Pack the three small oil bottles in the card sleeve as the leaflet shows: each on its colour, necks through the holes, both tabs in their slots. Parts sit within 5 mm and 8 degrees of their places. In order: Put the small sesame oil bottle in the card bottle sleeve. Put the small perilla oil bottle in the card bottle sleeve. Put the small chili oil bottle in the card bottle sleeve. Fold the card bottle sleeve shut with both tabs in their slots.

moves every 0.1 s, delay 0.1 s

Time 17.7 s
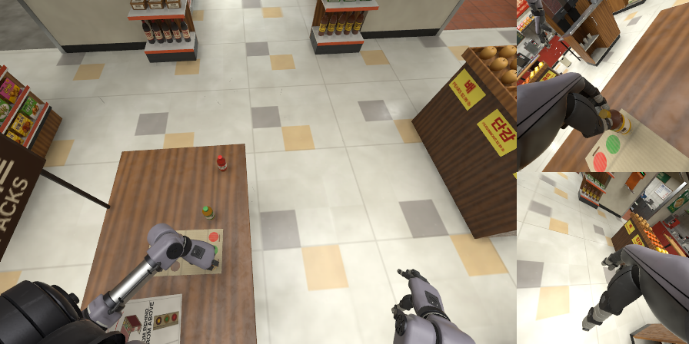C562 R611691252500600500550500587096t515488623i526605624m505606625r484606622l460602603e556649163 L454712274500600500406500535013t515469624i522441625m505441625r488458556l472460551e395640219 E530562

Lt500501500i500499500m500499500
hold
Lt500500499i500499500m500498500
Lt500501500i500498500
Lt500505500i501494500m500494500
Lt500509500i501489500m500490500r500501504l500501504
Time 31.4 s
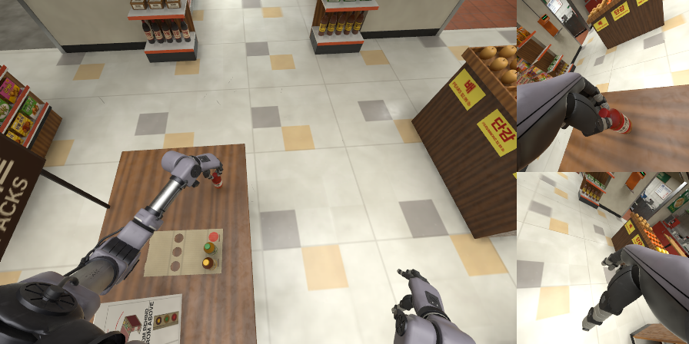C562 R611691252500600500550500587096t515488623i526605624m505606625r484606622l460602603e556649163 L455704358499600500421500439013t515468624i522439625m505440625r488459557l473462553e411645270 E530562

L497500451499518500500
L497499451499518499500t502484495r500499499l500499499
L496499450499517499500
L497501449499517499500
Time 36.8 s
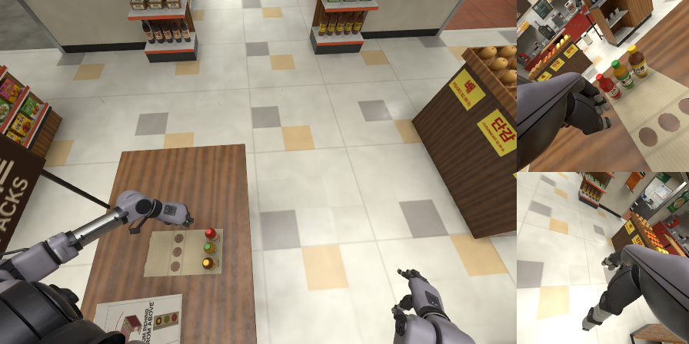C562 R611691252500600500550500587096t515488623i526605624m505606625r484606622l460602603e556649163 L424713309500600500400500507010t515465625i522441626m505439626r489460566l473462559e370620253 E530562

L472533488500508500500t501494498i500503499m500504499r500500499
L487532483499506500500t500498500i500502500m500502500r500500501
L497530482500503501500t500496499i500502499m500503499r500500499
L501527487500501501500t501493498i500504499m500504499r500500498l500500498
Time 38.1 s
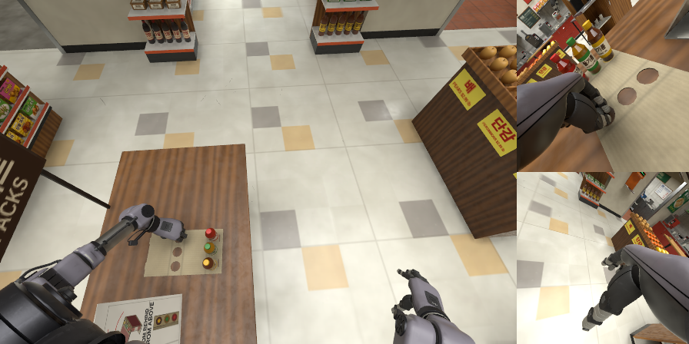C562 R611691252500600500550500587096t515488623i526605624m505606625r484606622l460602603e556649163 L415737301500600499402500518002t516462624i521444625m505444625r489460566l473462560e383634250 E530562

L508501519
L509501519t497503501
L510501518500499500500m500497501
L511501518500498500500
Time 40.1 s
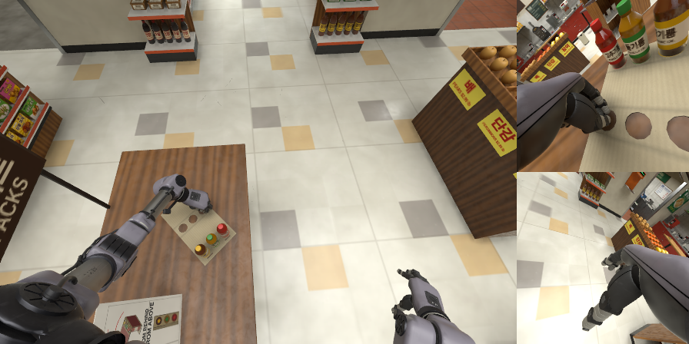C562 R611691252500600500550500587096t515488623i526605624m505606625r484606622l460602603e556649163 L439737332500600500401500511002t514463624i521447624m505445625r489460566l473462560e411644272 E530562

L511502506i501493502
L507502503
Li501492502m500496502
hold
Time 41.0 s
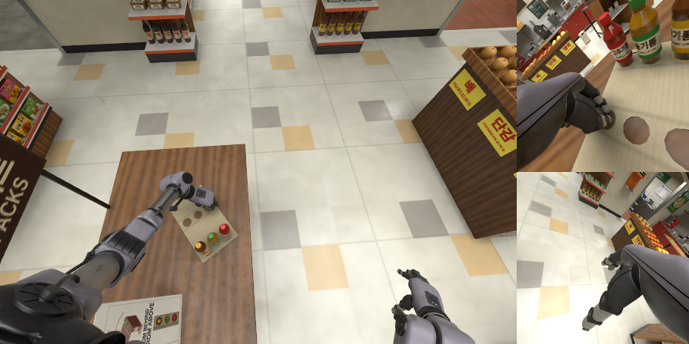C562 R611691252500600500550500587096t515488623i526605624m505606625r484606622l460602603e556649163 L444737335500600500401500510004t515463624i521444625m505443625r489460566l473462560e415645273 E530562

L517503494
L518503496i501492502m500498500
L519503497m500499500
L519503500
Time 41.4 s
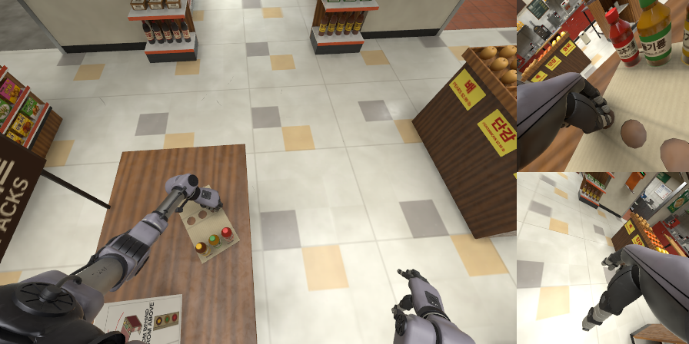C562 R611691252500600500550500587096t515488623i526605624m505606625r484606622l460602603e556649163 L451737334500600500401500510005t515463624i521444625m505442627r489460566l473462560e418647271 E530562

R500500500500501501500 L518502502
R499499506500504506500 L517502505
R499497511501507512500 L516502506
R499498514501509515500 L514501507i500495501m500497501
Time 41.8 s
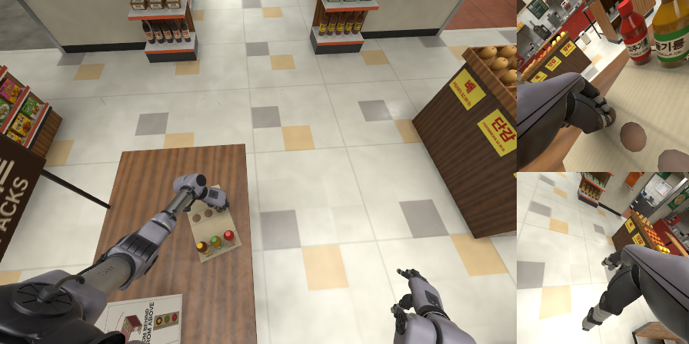C562 R611691253496600500552502585096t515488623i526605624m505606625r484606622l460602603e556650165 L458737335500600500401500510005t515463624i521442626m505444625r489460566l473462560e423647273 E530562

R498500514500509515500 L510501505
R496501514500509515500 L502498504i500497501
R497500515501510515500 L497494503i500498501
R497501515501510515500 L496488501i500502500
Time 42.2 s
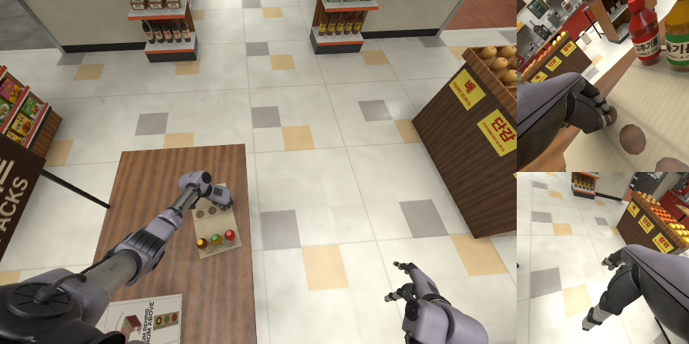C562 R608691260473596503561515577096t515488623i526605624m505606625r484606622l460602603e561650172 L461736337500600500400500510007t515463624i522438627m505443626r489460566l473462560e427647275 E530562

R496502514501509515500 L498483500i500505498m500501499
R496502514501509515500 L501474500i500505498m500502499
R497501514501510515500 L505467500500501500500
R497502514501510515500 L514463502500503500500i500501500
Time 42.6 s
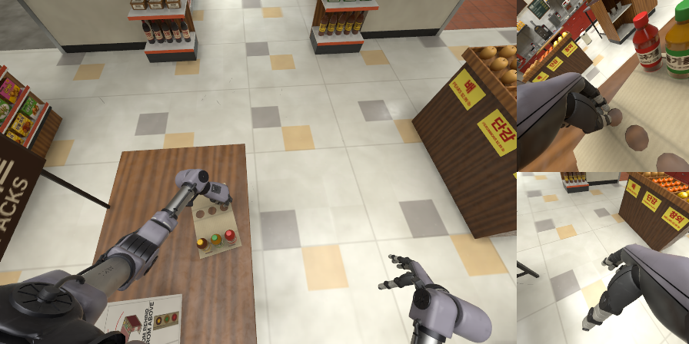C562 R606691266452587510567529568096t515488623i526605624m505606625r484606622l460602603e564649179 L461728337500600500400500510005t515463624i521442625m505442625r489460566l473462560e421648271 E530562

R497502514501509515500 L525463504500504500500
R497501515501509515500 L538470505500504500500
R496502514500510516500 L546479505499505500500
R496502514500510516500 L550485505499505500500
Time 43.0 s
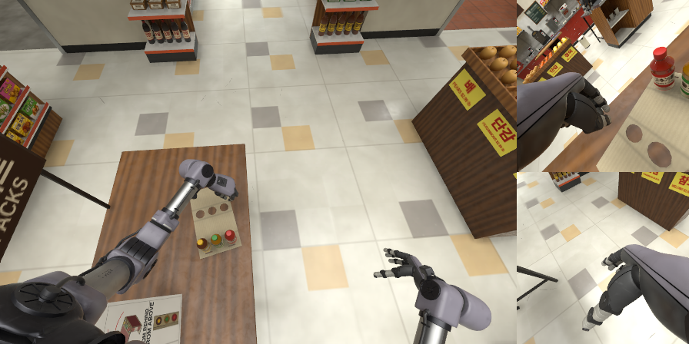C562 R604691273435574519568544559096t515488623i526605624m505606625r484606622l460602603e567649184 L471713339500600501401500515004t515463624i521443625m505443625r489460566l473462560e424648270 E530562

R496502514501510515500 L550488506500505500500
R495503514501510515500 L551489505500505500500
R496503514501510515500 L551489506500505500500
R496502514501509515500 L550489506500505500500
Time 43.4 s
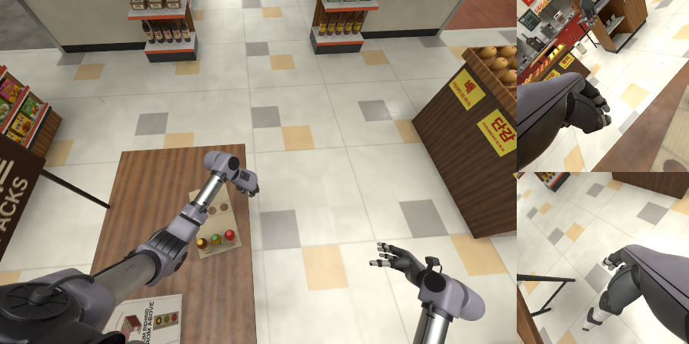C562 R601692280423557530563560549096t515488623i526605624m505606625r484606622l460602603e569648189 L493708341500600500403500522004t515463624i521443625m505443625r489460566l473462560e444648275 E530562

R495503513501509515500 L551488506500505500500
R495503514501510515500 L551488505500505500500
R494503514501510516500 L550488506501504500500
R494502514501510515500 L545490505501504500500
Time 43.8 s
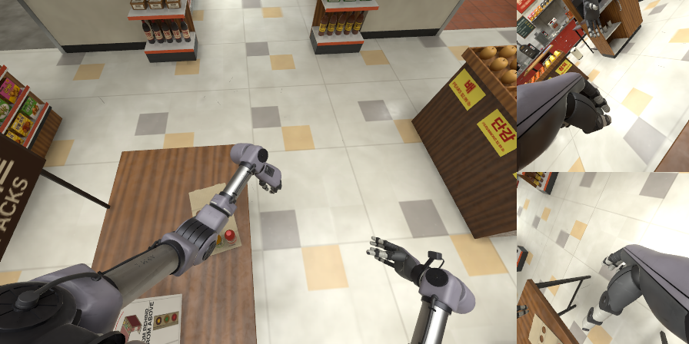C562 R599692286417537542554573541096t515488623i526605624m505606625r484606622l460602603e570647193 L515703344500600499405500530004t515463624i521443625m505443625r489460566l473462560e463640282 E530562

R494503514500510515500 L541491504500504500500
R494503513500509515500 L535492504500503500500
R495502512501509514500 L528493504501503500500
R497502508500506509500 L516496502
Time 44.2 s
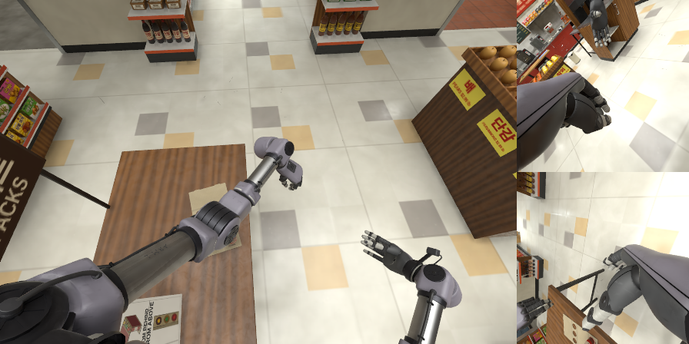C562 R596693293418517554541584535096t515488623i526605624m505606625r484606622l460602603e570647197 L534699346499600500406500535004t515463624i521443625m505443625r489460566l473462560e478629289 E530562

hold
R499500500500500500500
hold
hold
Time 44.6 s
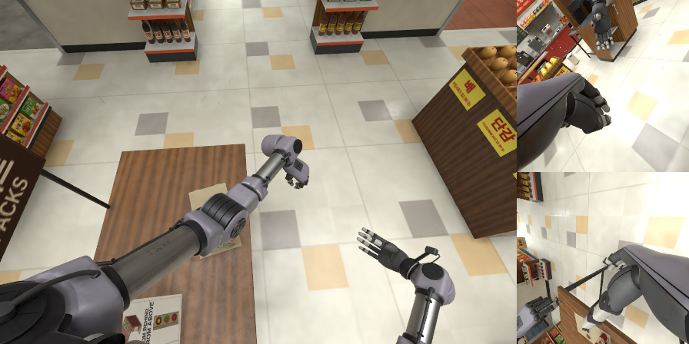C562 R595693295420511559536587533096t515488623i526605624m505606625r484606622l460602603e570646198 L538698346499600500407499537004t515463624i521443625m505443625r489460566l473462560e481625291 E530562

Rt517509502i501507497m500503500r500501500
Rt548539497i502520490m500516497r499508497l500502499
Rt559569479i503529482m500529491r498521491l499507496
Rt538589459i504531476m500538481r497526486l497514489
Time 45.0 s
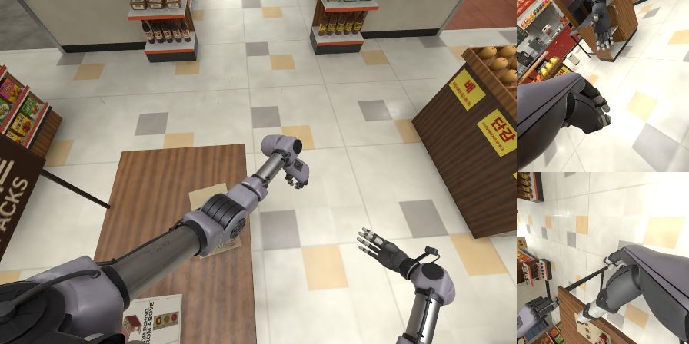C562 R595693295420511559536587533096t535498625i527612622m505611625r484608621l460602603e570646198 L538698346499600500407499537004t515463624i521443625m505443625r489460566l473462560e481625291 E530562

Rt499580455m500530481r497527481l497515487
Rt481550470m500515488l497514486
Rm500507493r499511490
Rt494506497i500503496
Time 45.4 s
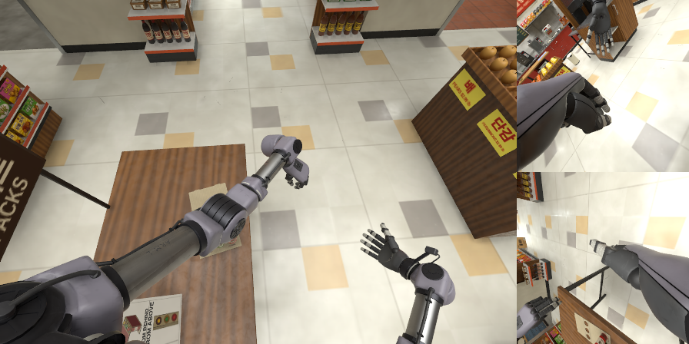C562 R595693295420511559536587533035t567595578i530641601m505651605r480640602l457616592e570646198 L538698346499600501407499537004t515463624i521443625m505443625r489460566l473462560e481625291 E530562

Rt495504498m500492507l501497503
Rt496503499m500485514l502490510
Rm500485513
Rm500483511l503487509
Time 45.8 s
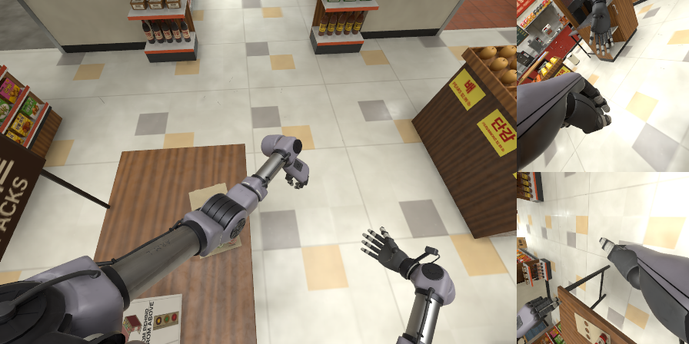C562 R595693295420511559536587533025t559603574i530641600m505645610r480645598l458614594e570646198 L538698346499600500407499537004t515463624i521443625m505443625r489460566l473462560e481625291 E530562

Rm500483510l503487508
Rm500482509l503486507
Rm500482507l503486506
Rm500481506l503485505
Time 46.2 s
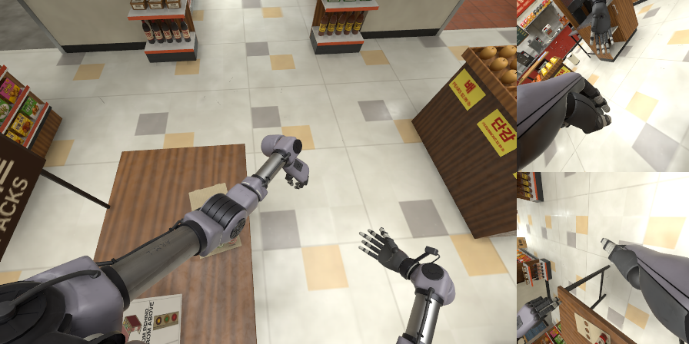C562 R595693295420511559536587533014t557604574i530641600m505624624r480645598l461598605e570646198 L538698346499600500407499537004t515463624i521443625m505443625r489460566l473462560e481625291 E530562

Rm500481505l503485504
Rm500481503l503485502
Rm500481502l503485501
Rm500481500l503485500
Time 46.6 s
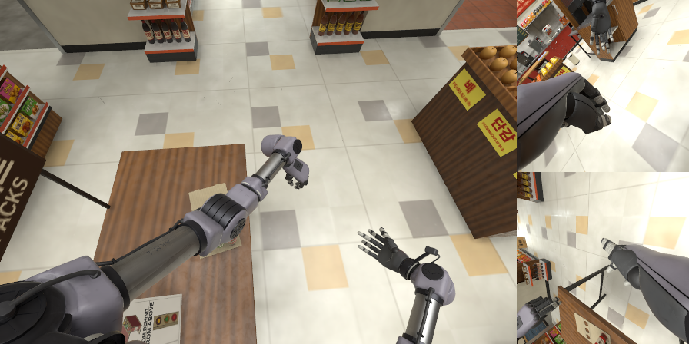C562 R595693295420511559536587533002t557604574i530641600m505600631r480645598l465579610e570646198 L538698346499600500407499537004t515463624i521443625m505443625r489460566l473462560e481625291 E530562

Rm500481499l503485499
Rm500481497l503485498
Rm500482496l503485497 Lt500505502i501493502m500503498
Rm500482495l503486495 Lt499520503i502477503m500512485
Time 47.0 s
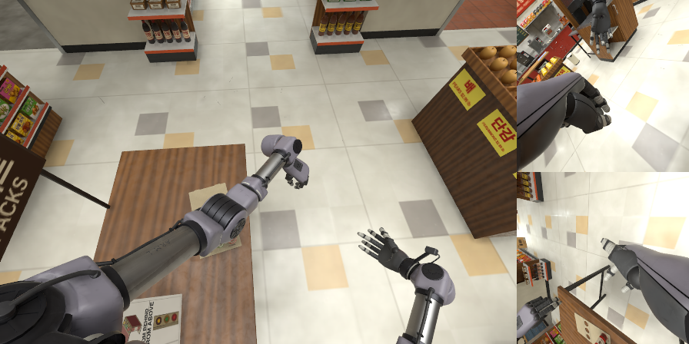C562 R595693295420511559536587533000t557604574i530641600m505575630r480645598l469560610e570646198 L538698346499600500407499537004t515463624i521443625m505443625r489460566l473462560e481625291 E530562

Rm500483493l503486494 Lt499537501i503466502m500517466
Rm500484492l503487493 Lt500540498i503466499m500509457
Rm500484491l502488492 Lt501530496i503475497m500500466
Rm500485490l502488491 Lt501517496i502485496
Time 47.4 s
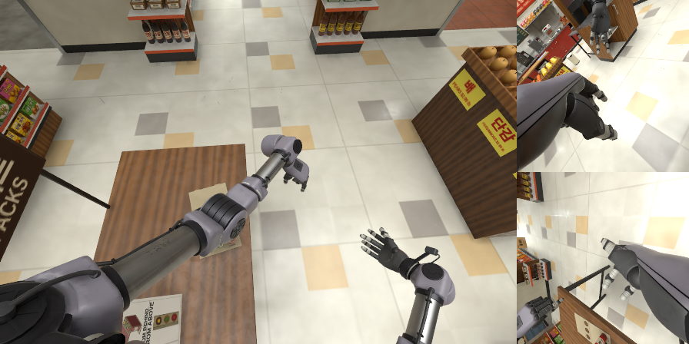C562 R595693295420511559536587533000t557604574i530641600m505553622r480645598l473542603e570646198 L538698346499600500407499537045t514495627i524410628m505460592r489460566l473462560e481625291 E530562

Rm500486489l502489491
Rm500487488l502492491
Rm500489487
Rm500491488l500498495 B500500501
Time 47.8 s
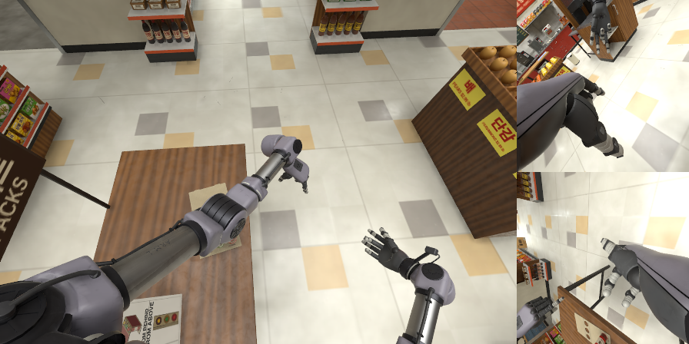C562 R595693295420511559536587533000t557603574i530641600m505535609r480645598l476528592e570646198 L538698346499600500407499537069t515512623i525399626m505456575r489460566l473462560e481625291 E530562

Rm500495490l500498495 B500499505
Rm500497492l500499495 B500496513
Rm500499494l500499495 B500493522
Rm500500494l500499495 B501491530
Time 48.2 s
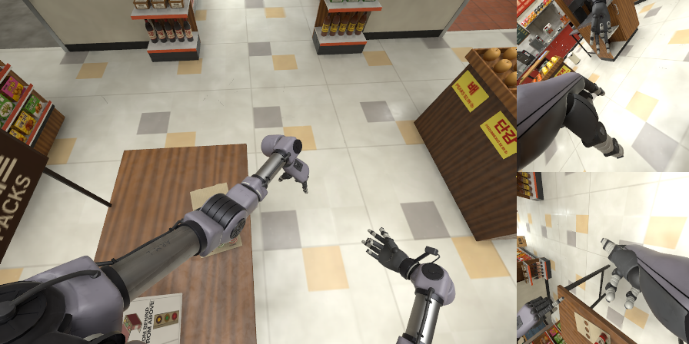C562 R595693296419511558536587534000t557604574i530641600m505526595r480645598l476526584e570646199 L537698347499600500407499536069t515512623i525399626m505456575r489460566l473462560e480625291 E530562

Rm500501495l500499495 B501489538
Rm500501495l500500495 B502486546
Rm500501495l500500496 B502484553
Rm500501495l500501496 B502482560
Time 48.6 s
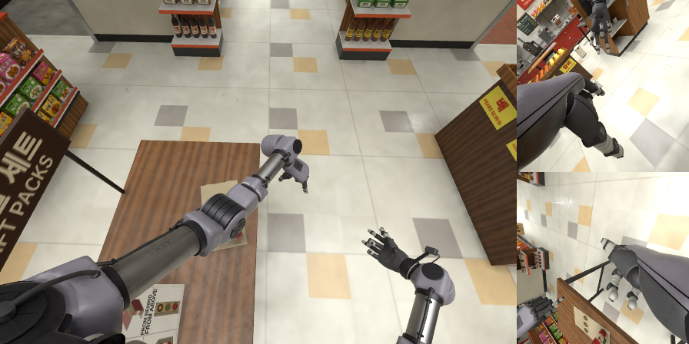C562 R596692290418511557535587534000t557603574i530641600m505526588r480645598l476525578e573646193 L537697340500600501406499534069t515512623i525399626m505456575r489460566l473462560e481624283 E530562

R500500500m500501495l500501496 B502481565
Rm500502495l500501496 B503479569
Rm500502495l500501496 B503478573
Rm500502495l500501496 B503477577
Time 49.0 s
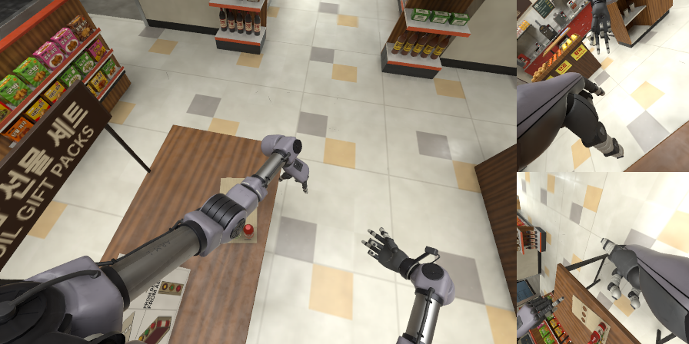C562 R591691290418510557535587534000t557603574i530641600m505528581r480645598l476526573e569644193 L533696340500600501406499534069t515512623i525399626m505456575r489460566l473462560e477623283 E530562

Rm500502495l500501496 B504476580
Rm500502495l500501496 B504476580
Rm500503496l500501496 B504476580
Rm500503496l500502496 B503476580
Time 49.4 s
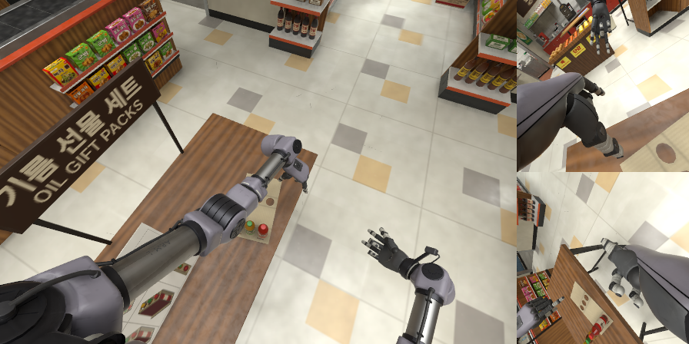C562 R591692293417510556534587535000t557603574i530641600m505531575r480645598l475527567e569646195 L531697342500600501406500533069t515512623i525399626m505456575r489460566l473462560e476624285 E530562

Rm500503496l500502496 B503477579
Rm500503496l499502497 B503477577
Rm500503496l499502497 L500500500 B503478573
Rm500503496l499502497 B503480568
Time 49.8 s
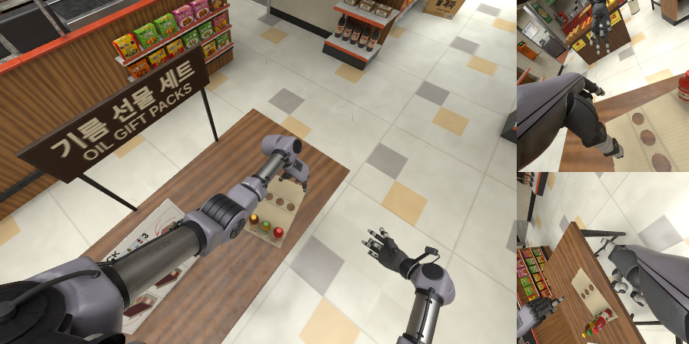C562 R591693295418510556535587535000t557603574i530641600m505535569r480645598l475529562e569646198 L531697344500600501406499533069t515512623i525399626m505456575r489460566l473462560e476625287 E530562

Rm500504497l499502497 B503481564
Rm500504497l499503497 B502483557
Rl499503497 B502485551
Rm500501499l499503497 B502487544
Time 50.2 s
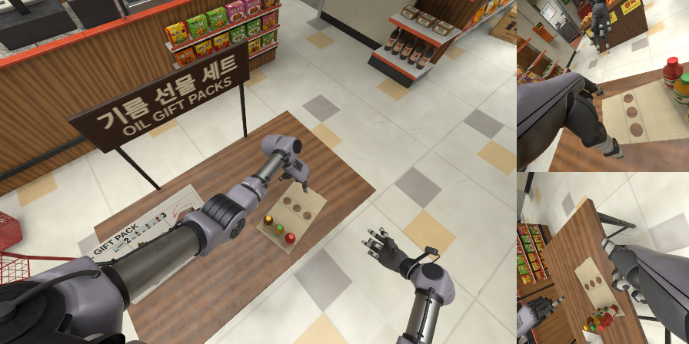C562 R591693295418511557535587534000t557603574i530641600m505539565r480645598l474532558e569646197 L533697344500600501406500534069t515512623i525399626m505456575r489460566l473462560e477625287 E530562

Rl499503497 B501489536
B500492527
B500494520
B500497511
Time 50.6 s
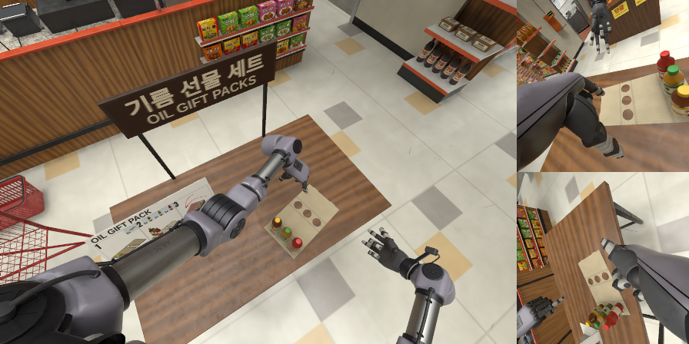C562 R593693294419511557535587534000t557603574i530641600m505541564r480645598l473536555e569646197 L534698345500600500406500535069t515512623i525399626m505456575r489460566l473462560e478625288 E530562

hold
hold
hold
hold
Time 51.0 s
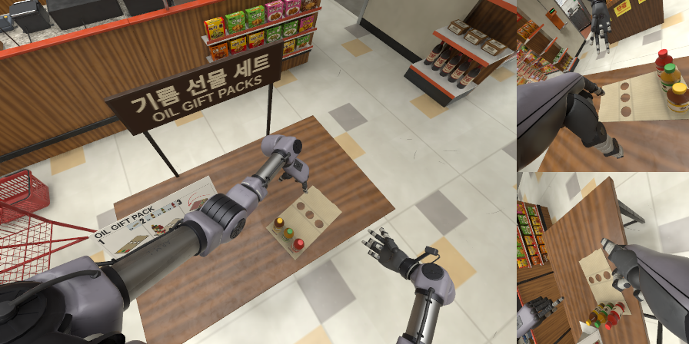C562 R593693294419511558536587534000t557603574i530641600m505541564r480645598l473536554e569646197 L535698344499600500407499536069t515512623i525399626m505456575r489460566l473462560e479625289 E530562

hold
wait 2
Le499504499
R500499500
Re500507497 Le499510497
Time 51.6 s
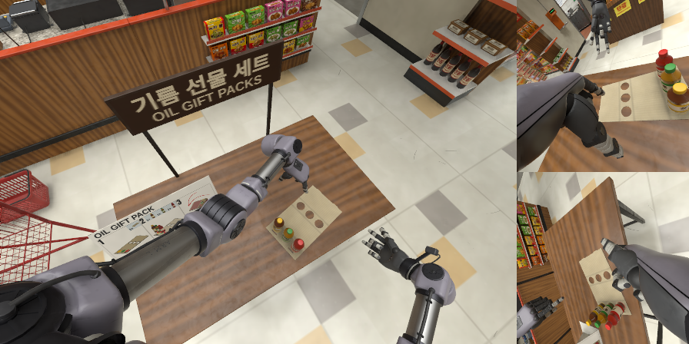C562 R593692294419511558536587534000t557603574i530641600m505541564r480645598l473536554e569646196 L535697344500600501407499536069t515512623i525399626m505456575r489460566l473462560e478625288 E530562

Re501510496 L500499500e499514496
Re501512496 Le499516496
Re501511496 Le499514497
Re502513496 Le500516497
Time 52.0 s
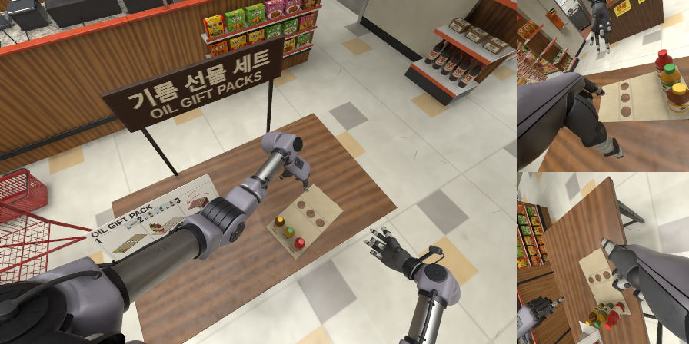C562 R595688291420511559536587533000t557603574i530641600m505541564r480645598l473536554e569646193 L537693343500600501407499537069t515512623i525399626m505456575r489460566l473462560e480626286 E530562

Re502514496 Le500517497
Re502515496 Le500518497
Re503517495 Le500519498
Re503518495 Le501519498
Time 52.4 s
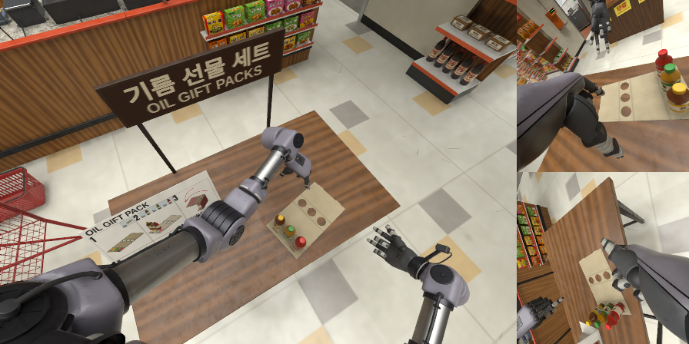C562 R593684287420511560537587533000t557603574i530641600m505541564r480645598l473536554e568648187 L536689339500600501407499537069t515512623i525399626m505456575r489460566l473462560e478629281 E530562

Re504518496 Le501520499
Re504519496 Le501520499
R500499500e505518496 L500499500e502519500
Re505518497 Le502519500
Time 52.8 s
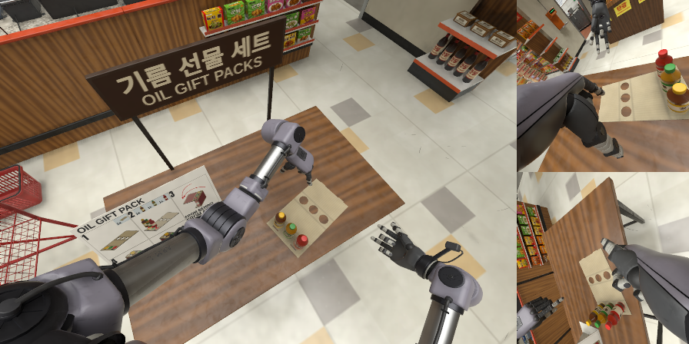C561 R595672291420511559536587533000t557603574i530641600m505541564r480645598l473536554e571644189 L537677342500600501407499537069t515512623i525399626m505456575r489460566l473462560e480626283 E530562

Re505518497 Le502518501
Re505517498 Le502517501
Re506517498 Le502517502
Re506517498 Le502517502
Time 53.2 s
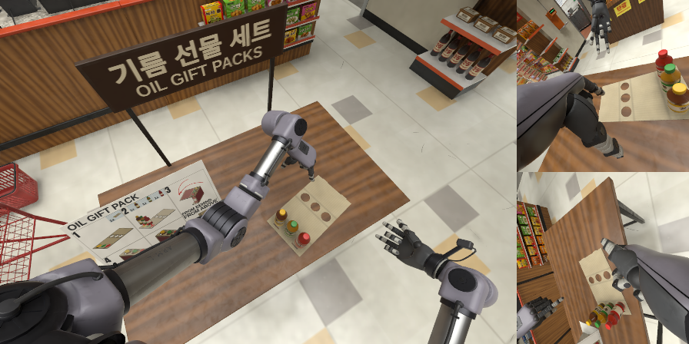C562 R591666294420511558536587533000t557603574i530641600m505541564r480645598l473536554e571646191 L533670345499600501407499536069t515512623i525399626m505456575r489460566l473462560e477629285 E530562

Re506517499 Le503517502
Re506517499 Le503516502
Re507516499 Le503516503
Re507516500 Le503515503
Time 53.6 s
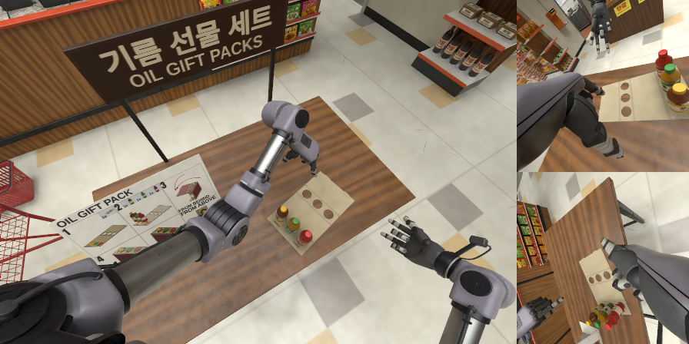C562 R592655289420511559536587533000t557603574i530642599m505541564r480645598l473536554e572643185 L534660341500600501407499537069t515512623i525399626m505456575r489460566l473462560e478626282 E530562

Re507516500 Le503515503
Re507515500 L500500500e503514503
Re507515500 Le503514504
Re507515501 Le503514504
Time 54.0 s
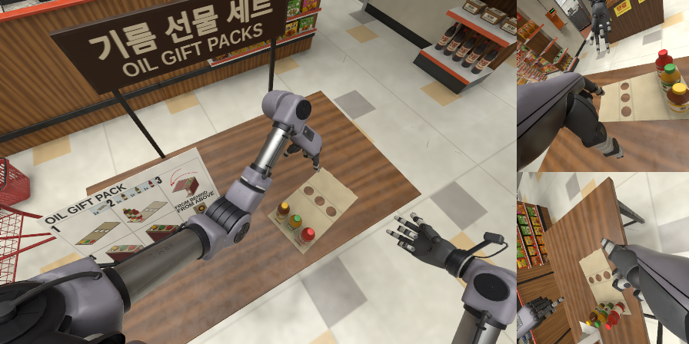C562 R595648289420511559536587533000t557603574i530642599m505541564r480645598l473536554e579643185 L537653340499600501407499536069t515512623i525399626m505456575r489460566l473462560e483626283 E530562

Re508515501 Le503514504
Re508515501 Le503514504
R500500500e508514502 Le503513504
Re506512502 L500501500e502511504
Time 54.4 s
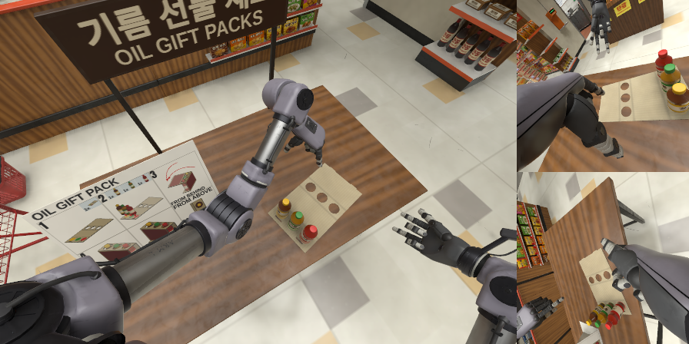C562 R593638290420511559536587533000t557603574i530642599m505541564r480645598l473536554e581640186 L535643341500600501407499537070t515512623i526399626m505456575r489460566l473462560e482622285 E530562

Re505509501 Le502508503
Re504507501 Le502506503
R500501500e503506501 Le501505502
Re503505501
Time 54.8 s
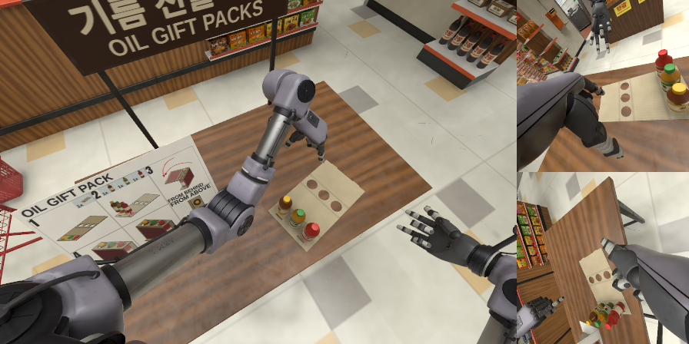C561 R591635294420511559536587533000t557603574i530642599m505541564r480645598l473536554e582641191 L534640345499600501407499536070t515512623i526399626m505456575r489460566l473462560e482623291 E530562

L500501500
hold
hold
hold
R500501500
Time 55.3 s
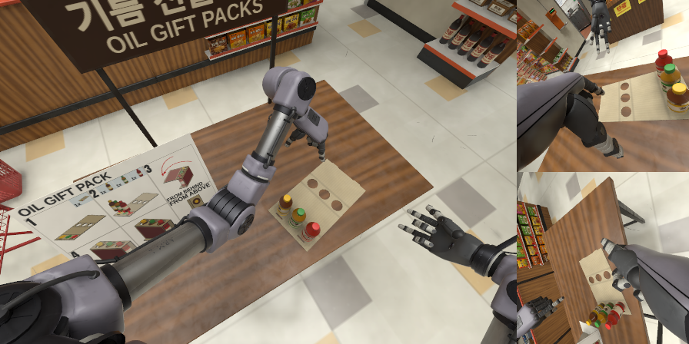C562 R592629289420511559536587533000t557603574i530642599m505541564r480645598l473536554e583636186 L535634341499600501407499537070t515512623i526398626m505456575r489460566l473462560e483618287 E530562

hold
hold
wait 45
R500502505500502507500 L504503499500501500500t500491502i500502501
R500504510499504515500 L509505498t500488502i500505501
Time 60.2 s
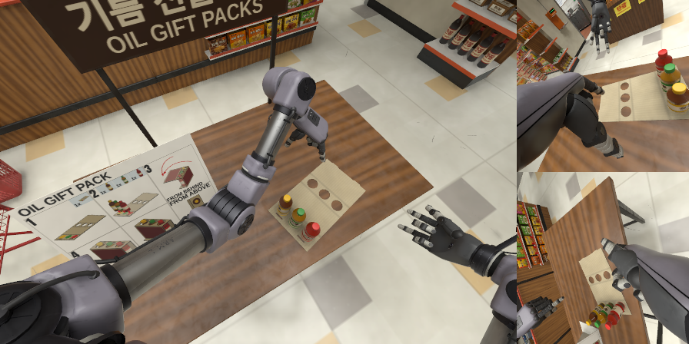C562 R592629289420511559536587533000t557603574i530643598m505541564r480645598l473536554e583636186 L535634341499600500407499537070t515512623i526397625m505456575r489460566l473462560e483618287 E530562

R500504512499505518500 L510505497500502500500t499486501i499509500
R501504511499505517500 L510506498500502500500t500488495i499510500
R501504510499505517500 L509510498500502500500t500488490i499509497
R501504510498505517500 L509513497500503500500t500489486i499509493
